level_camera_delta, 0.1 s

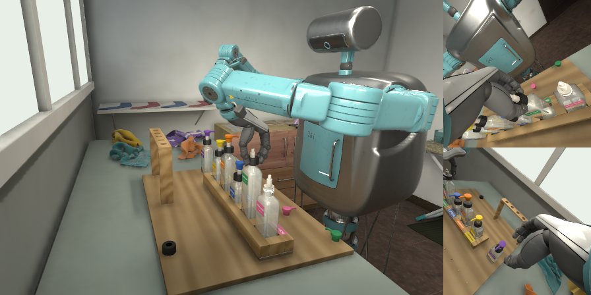R -19 135 1144, 12 98 -16, -79 0 -61, 44, tips 15 17 124, 24 77 125, 6 76 126. L 87 235 698, 0 100 1, -82 1 -57, 25, tips 15 -26 124, 24 -64 125, 6 -66 125. Base. Camera 447, 0 28 96, 100 -2 0

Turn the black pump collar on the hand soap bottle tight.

R500500500500500500499t500500500m500500500 L500499501500500500485t501485496i499507498m500508497 B500500500
